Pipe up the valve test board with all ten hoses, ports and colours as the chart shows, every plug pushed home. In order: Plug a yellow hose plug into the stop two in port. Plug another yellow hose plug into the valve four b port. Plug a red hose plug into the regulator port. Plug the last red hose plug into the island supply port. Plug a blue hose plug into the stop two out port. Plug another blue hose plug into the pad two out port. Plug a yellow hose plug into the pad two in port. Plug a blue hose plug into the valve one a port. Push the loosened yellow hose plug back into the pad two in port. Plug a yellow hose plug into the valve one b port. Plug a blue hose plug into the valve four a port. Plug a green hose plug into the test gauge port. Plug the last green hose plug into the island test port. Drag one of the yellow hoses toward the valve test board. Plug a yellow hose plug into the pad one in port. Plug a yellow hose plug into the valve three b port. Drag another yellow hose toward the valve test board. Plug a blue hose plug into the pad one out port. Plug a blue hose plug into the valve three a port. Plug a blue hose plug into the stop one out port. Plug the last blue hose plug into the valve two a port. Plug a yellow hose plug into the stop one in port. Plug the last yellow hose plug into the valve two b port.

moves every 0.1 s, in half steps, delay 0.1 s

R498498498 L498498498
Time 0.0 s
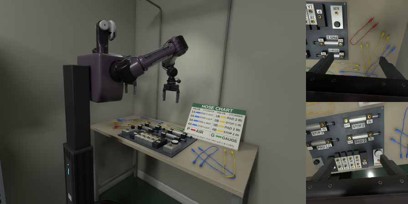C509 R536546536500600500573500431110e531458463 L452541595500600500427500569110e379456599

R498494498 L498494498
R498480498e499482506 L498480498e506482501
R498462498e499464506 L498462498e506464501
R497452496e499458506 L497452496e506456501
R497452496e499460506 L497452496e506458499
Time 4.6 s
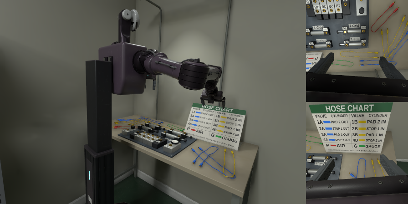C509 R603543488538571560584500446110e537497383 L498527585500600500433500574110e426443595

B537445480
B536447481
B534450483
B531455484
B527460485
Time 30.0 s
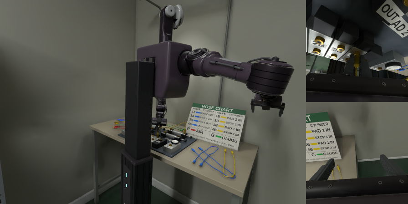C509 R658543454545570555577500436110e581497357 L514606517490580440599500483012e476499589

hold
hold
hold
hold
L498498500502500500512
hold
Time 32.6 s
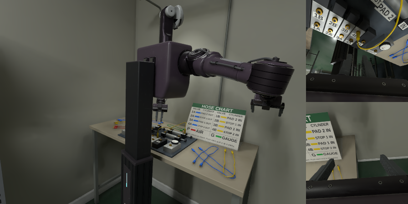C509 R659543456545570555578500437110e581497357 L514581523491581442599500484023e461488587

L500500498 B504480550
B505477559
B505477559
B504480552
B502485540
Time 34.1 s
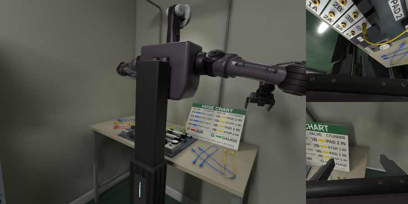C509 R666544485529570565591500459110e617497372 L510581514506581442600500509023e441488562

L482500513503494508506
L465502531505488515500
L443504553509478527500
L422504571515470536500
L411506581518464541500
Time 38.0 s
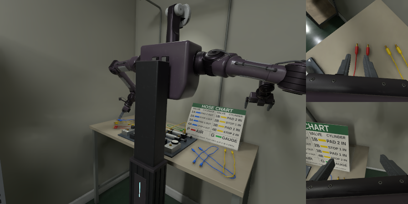C509 R666543485529570565591500459110e617496372 L428597589447585495491500600029e431487553

L464566494496498545500
L468562494497498541500
L477552494499500527500
L483542495501502514500
L487528496
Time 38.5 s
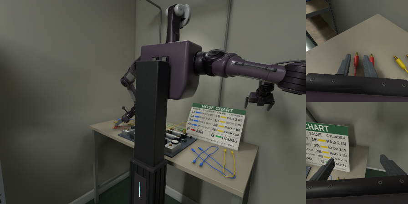C509 R666544486529571565591500459110e617497371 L420614589421561491489500599029e451511561

L495516497500500500500
L498510498
L500508500
hold
L502502498
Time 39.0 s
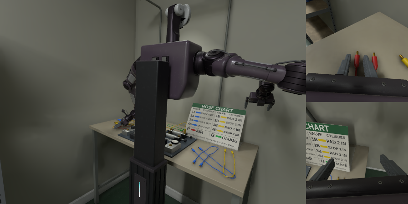C509 R666543486529570565591500459110e617496371 L418619588420559491489500599029e455516561

hold
hold
L502502498500500500471
hold
hold
hold
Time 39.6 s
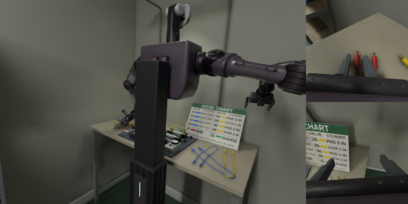C509 R666543486529570565591500459110e617496371 L419619588419558491489500599026e456516561

hold
hold
L498496500
L498486500
L498468498500500498500
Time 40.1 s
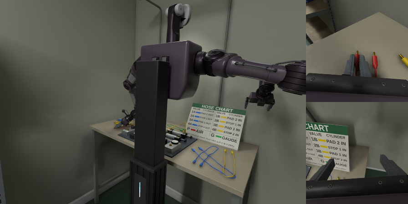C509 R666544486529571565591500459110e617497371 L419619588419558491489500599011e455516561

L500450498497502496500
L502442502490510490500
L507444507482520481500
L512448510474530470500
L516452511469540463500
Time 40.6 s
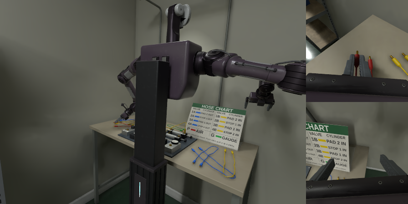C509 R666543486529570565591500459110e617497371 L420606590426567494501511599011e444503561

L519454513468548461500
L519456515470550461500
L521454514473552462500
L523454512477554462500
L526460497475552464500
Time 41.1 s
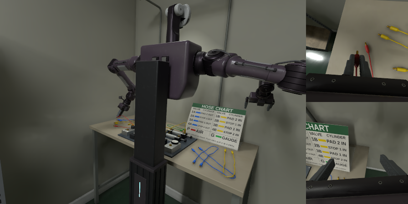C509 R666543486529570565591500459110e617496371 L425594593450586500547527584011e428483551

L531468472470546467500
L541480444462538468500
L548488420456532469500
L552492405452530470500
L553494401451530468500
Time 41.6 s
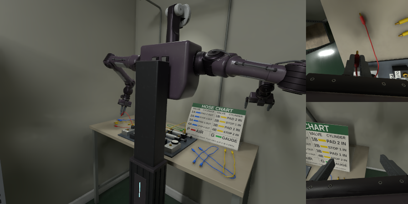C509 R666543486529571565591500459110e617496372 L437587581480596482586526544011e422475543

L553494401453528464500
L553492401456526461500
L547498410461522464500
L537512426468518469500
L526530451480512479500
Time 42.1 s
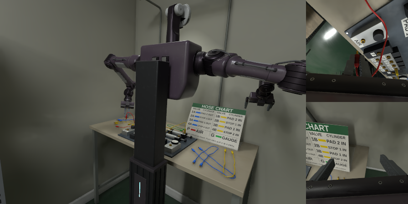C509 R666543486529570565591500459110e617496372 L451586556502585447599506514011e423476544

L512550477490504490500
L502556491
L497548496
L498534498
L500520498
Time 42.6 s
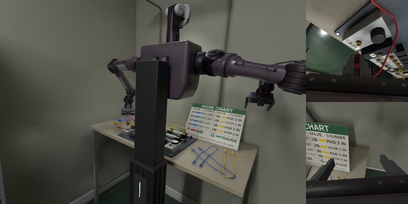C509 R666543486529571565591500459110e617496372 L453598552506581441599500510011e427484550

L500508498
hold
hold
L500498498
hold
hold
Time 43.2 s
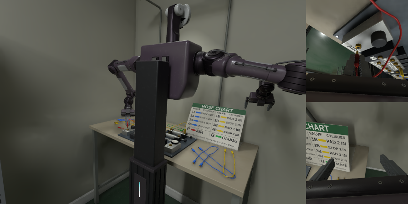C509 R666543486529570565591500459110e617496372 L453600552506581441599500510011e428485551

L500496498
hold
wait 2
L500502498
L500506498
L502508498
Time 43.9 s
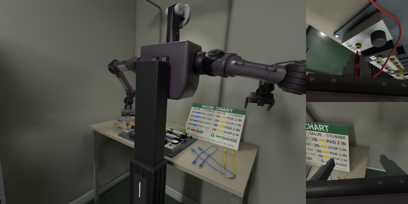C509 R666543486529570565591500459110e617496372 L453600552506581441599500510011e428485551

L502510498
L500510498
L500510498
L500510498
L500510498
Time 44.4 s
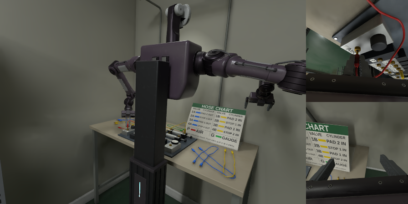C509 R666543486529571565591500459110e617496372 L454603552506581441599500510011e429487552

L500510498
L500512498
L500516498
L500516498
L500518498
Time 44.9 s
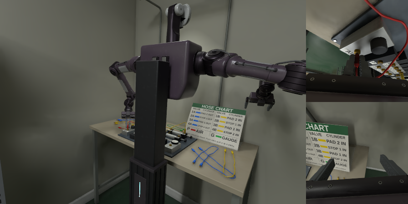C509 R666543485529570565591500459110e617496372 L454605552506581441599500510011e430489553

L500522498
L500520498
L500524498
L498500500500500500500
L498498498502500500500
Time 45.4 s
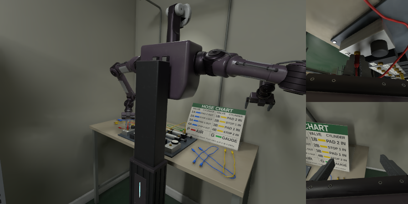C509 R666544485529570565591500459110e617496372 L454606552506580440599500510011e431490554

hold
L498498498502500500500
hold
hold
L498498498502500500513
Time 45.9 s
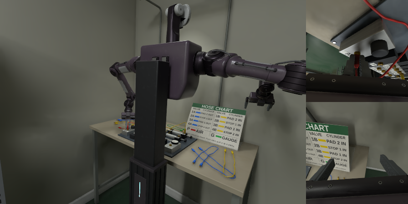C509 R666543486529570565591500459110e617496372 L454606551506580441599500510011e431490553

L500498498
hold
hold
hold
L498494502
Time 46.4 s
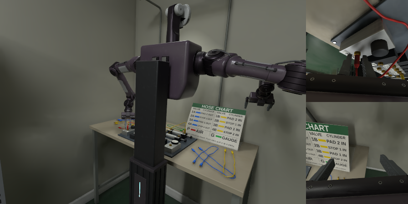C509 R666543486529570565591500459110e617496372 L454606552506581442599500510024e430489553

L499484508
L499464516
L498446521
L492432524503502504500
L485424527507506505500
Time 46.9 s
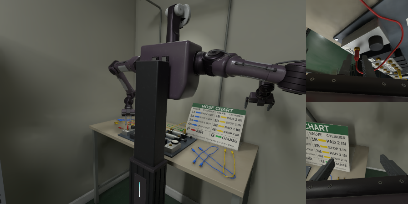C509 R666543486529571565591500459110e617496372 L454601555506581442599500510024e429486551

L464440547521516512500
L442464572533524523500
L427480593542532529500
L424490605547538534500
L431492610548544538500
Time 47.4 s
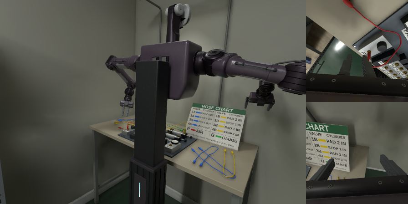C509 R666543485529570565591500459110e617496372 L442586572484592463599515494024e425478547

L443490608548546540500
L457488599546544540500
L472488591542542541540
L486492580542540539540
L500496567541536535540
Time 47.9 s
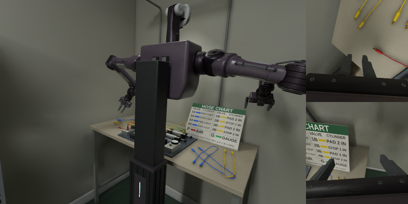C509 R666543486529571565591500459110e617496372 L428583598449585511581552473024e425478548

L514500552540530531540
L522500541542522529540
L527500526546508520540
L527498515547496512540
L521498506536492506538
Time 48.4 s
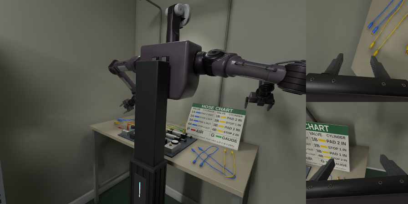C509 R666543486529571565591500459110e617496372 L430582614435554554553582481065e430487552

L512498500520492500500
L503498495512492498500
L501498496509492496500
L503498495509492496500
L512498498509492496500e510536498
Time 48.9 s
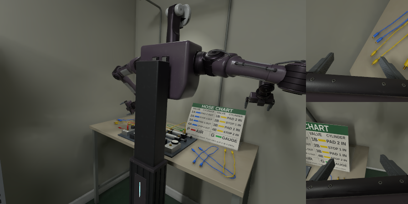C509 R666543486529570565591500459110e617497371 L434582615430538560552585507110e435496556

L510500498510492498500e501546486
L501502496510492498500e491548473
L503500495509492496500e486546466
L501496496509490496500e483546462
L497492492515484493500
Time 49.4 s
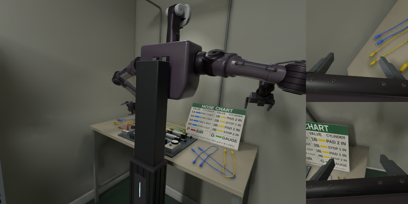C509 R666544486529571565591500459110e617496371 L437582615427536558554582518110e434507551

L498492490518476487500e497568448
L502492489519472484500e500564445
L500492488523470482500e504552453
L502488487528460475500e508550454
L501486486530450466500e522558451
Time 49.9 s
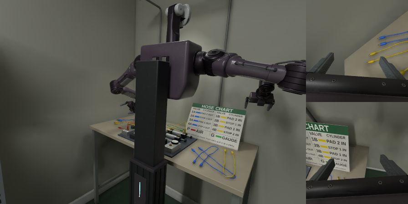C509 R666543486529571565591500459110e617496371 L436581613420536547556572540110e433523537

L499488482529446460500e536562455
L499490482529446458500e546560463
L497490482529444458500e551556470
L495492483529444458500e556550475
L492498479527444456500
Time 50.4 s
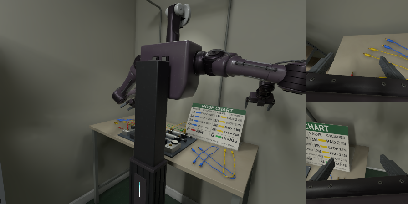C509 R666544486529571565591500459110e617496372 L436578608421559516541533585110e443540525

L493502475524446455500
L493504475523448457500
L491504475520452464500
L492502481512464475500
L496502489506480487500
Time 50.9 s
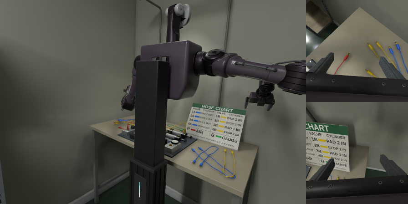C509 R666543486529570565591500459110e617496372 L435578602447585498499502600110e460550520

L499500496503492493500
hold
hold
L498500498
L498502498500500502460
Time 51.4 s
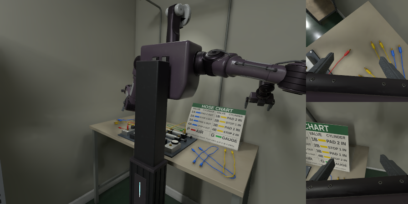C509 R666543486529571565591500459110e617496372 L434579601454589495490500599110e464551520

L497510496499502504460
L496520491499502508460
L493534485501504514500
L493544483501506516460
L492550481501506518460
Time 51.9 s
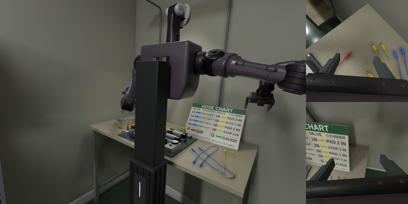C509 R666544486529571565591500459110e617496372 L434585599446584496492499600073e458550517

L492552481500508520470
L494556479500508520500
L494560479500508522500
L493568475498508525500
L491572473499508527500
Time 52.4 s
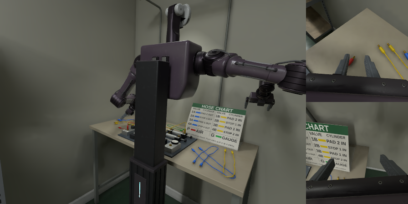C509 R666543486529570565591500459110e617496372 L432601594429571501500499600036e442543514

L490568477500506522500
L489560484499506516500
L490546490
L491534496
L496522499
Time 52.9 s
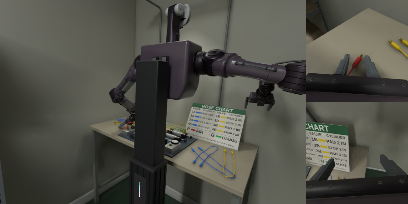C509 R666543486529571565591500459110e617496372 L429617589419559504505500600036e438536523

L500514498500500500500
hold
hold
hold
L500502498500500498464
hold
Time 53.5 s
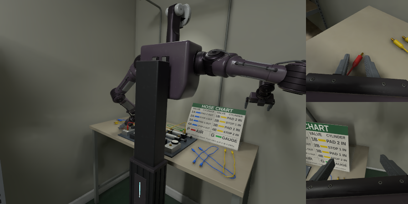C509 R666543486529570565591500459110e617496372 L429619589419558504504500600035e438536525

hold
hold
hold
hold
hold
Le504498509
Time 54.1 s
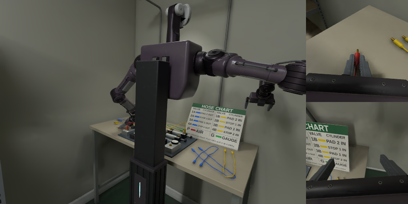C509 R666544485529570565591500459110e617496372 L429619589419559504504500600011e438536525

hold
Le510498519
Le511498524
Le511498524
Le511496524
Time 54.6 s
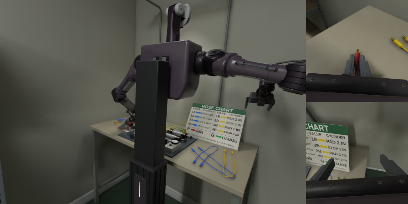C509 R666544485529570565591500459110e617496372 L429619589419559504505500600011e440535528

L498502500e511494526
Le511492528
Le512492530
Le512490530
Le510488531
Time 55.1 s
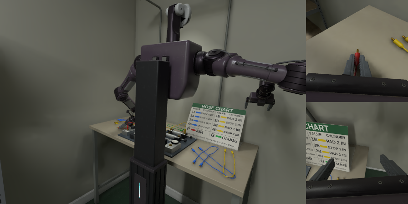C509 R666544485529570565591500459110e617496372 L429619589419559504505500600011e443534535

Le510484531
Le510484531
Le510482531
Le509482529
Le509482529
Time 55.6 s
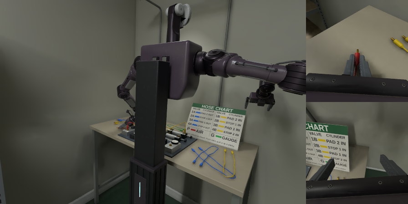C509 R666544485529570565591500459110e617496372 L429619589419559504504500600011e446530543

Le511482528
Le511482526
Le511482524
Le513482524
L500500500e513480524
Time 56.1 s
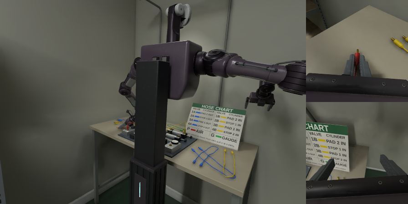C509 R666544485529570565591500459110e617496372 L429619589419559504504500600011e448525550

L502490502e511472528
L502478502500502500500e510462535
L498466500500502500500e511450539
L498460500498502500500e511446537
L498456502496506503500e512450532
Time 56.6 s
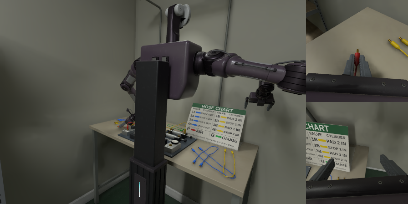C509 R666543486529571565591500459110e617496371 L430616590419559505506500600011e451516559

L501450514491524508500e509452527
L501444528486542511500e504450522
L505442540479556518500e501456516
L506442544476564523500e496464509
L505442540470564526500e482464501
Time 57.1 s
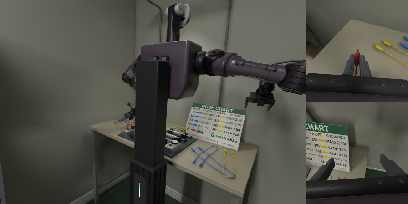C509 R666543486529570565591500459110e617496371 L430603595419555519528509595011e451501565

L502440532466560527500
L500438524464558527500
L495434517460554528500
L489430506456546526500
L485428497453538521500
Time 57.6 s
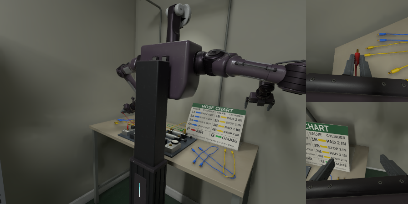C509 R666543486529570565591500459110e617496371 L431584605428548550569551551011e439490561

L488442490461524509500
L491458483472508501500
L493466483475502498500
Re502498500 L493470485477498496500e486482480
Re502498500 L496476487483496495500e497470494
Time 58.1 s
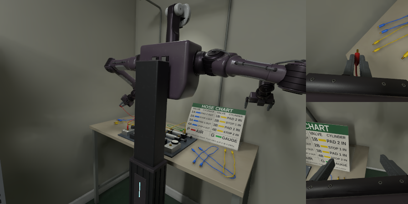C509 R666543485529570565591500459110e617496372 L429570602433559545572568517011e423482544

L500480488488494492500e505468503
L502482489492492489500e504468501
L504482489492492489500e504470501
L504482489492494489500e502474498
L504482491492494489500e502478498
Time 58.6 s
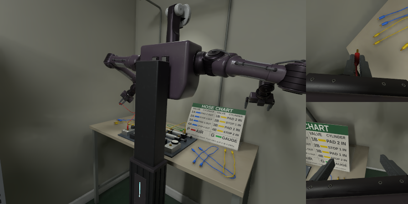C509 R666544486529571565591500459110e617496372 L429565599436568535576564513011e423474543

L515478483486488480500e498472490
L533474470479478465500e497464484
L555478453473472452500e496458478
L574494440467472443500e498460480
L588514427463478444500e506462491
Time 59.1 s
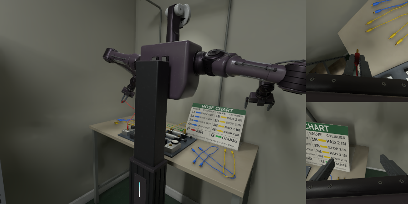C509 R666543486529571565591500459110e617496372 L436559592453588513588544517011e422464539

L597532417460484448500e516468507
L595546409459492455500e515488518
L588554405461498462500
L575558397460502471500
L559558390460506479500
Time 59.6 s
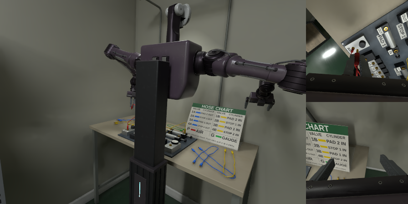C509 R666543486529570565591500459110e617496372 L461568570495597475598510519011e424460541

L547558388463508484500
L540558395467510488500
L530560417474508493500
L515564450485504497500
L506564477493502497500
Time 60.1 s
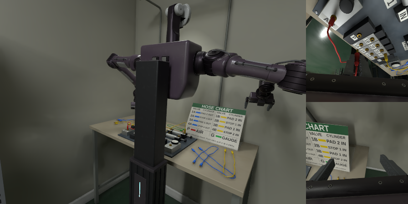C509 R666543486529570565591500459110e617496372 L474583545505584446599501511011e427476549

L501558492
L500546498
L498530498
L498516498
L500506500
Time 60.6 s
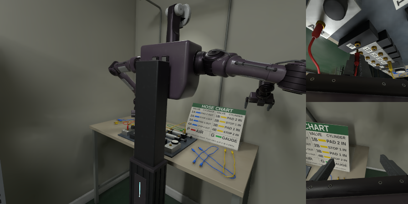C509 R666543486529571565591500459110e617496371 L475599540506581442600500510011e429488552

hold
hold
hold
L498502498
L498506498
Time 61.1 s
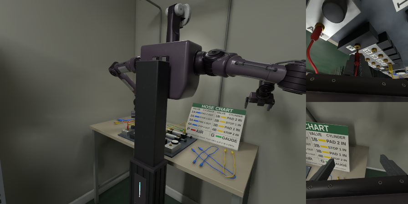C509 R666543486529570565591500459110e617496371 L475600540506581442600500510011e429489552

L497508496
L500510498
L500510498
L498510498
L498512498
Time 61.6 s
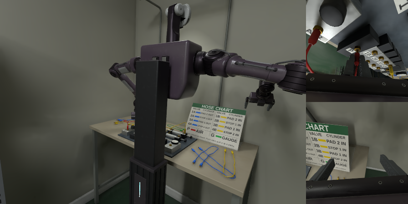C509 R666543486529570565591500459110e617496371 L475602540506581442600500510011e430491552

L498514498
L498514500
L498516500
L498518498
L498522498
